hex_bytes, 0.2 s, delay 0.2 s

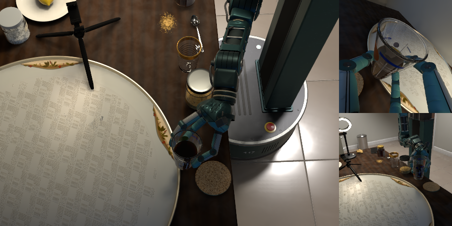R 38 1159 447, -71 40 -59, -64 -1 77, 56, tips 0 -56 154, 26 15 157, -19 11 158. Camera 1294, 0 91 42, 100 0 0

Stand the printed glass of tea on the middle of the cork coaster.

7236D478B7FA7DF812B9F800800800800800800800800800
